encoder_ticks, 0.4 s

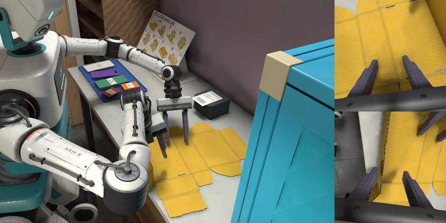R joints 81 40 -87 125 69 -84 -12, 408 -96 70, 24 12 -96, 96 11 26, 60. L joints 72 32 -82 82 97 -63 -46, 520 41 19, 1 -51 -86, -100 -1 0, 60. Torso joints 325. Base. Camera 285 -853 780, 17 81 -56, 98 -19 2
2968,2500,1062,3467,2838,1098,1908,60,2867,2411,1110,2984,3147,1331,1527,60,325,0,0,2048

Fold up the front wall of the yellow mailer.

2949,2690,1056,3525,2855,1180,1784,60,2861,2408,1104,2981,3141,1335,1526,60,325,0,0,2048
